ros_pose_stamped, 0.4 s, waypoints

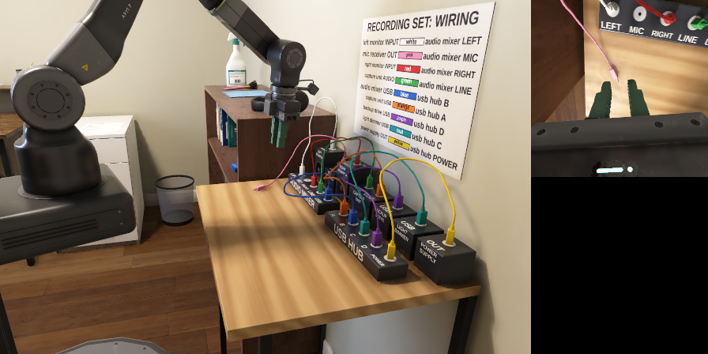R 584 -34 907, -3 11 -99, -10 -99 -11, 22. Base. Camera 19 -835 1153, 52 79 -34, 84 -55 0
pose: {position: {x: 0.5842, y: -0.0343, z: 0.9071}, orientation: {x: -0.997, y: 0.048, z: 0.019, w: 0.054}}
gripper: {position: 0.0219}
base: {forward: 0.0000, left: 0.0000, turn_left: 0.000}

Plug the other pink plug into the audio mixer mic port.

pose: {position: {x: 0.5685, y: -0.0106, z: 0.8117}, orientation: {x: -0.987, y: -0.018, z: 0.103, w: 0.124}}
base: {forward: -0.0002, left: 0.0000, turn_left: 0.000}
